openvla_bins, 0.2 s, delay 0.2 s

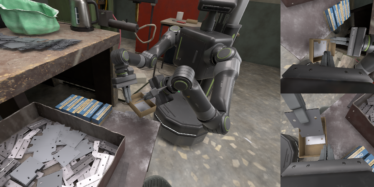R -58 32 689, 17 95 24, -81 28 -51, 2. L 30 16 629, -54 32 78, -37 -92 12, 0. Camera 538, 9 -81 -58

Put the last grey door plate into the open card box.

128 128 128 128 128 128 1 121 132 141 130 128 128 0
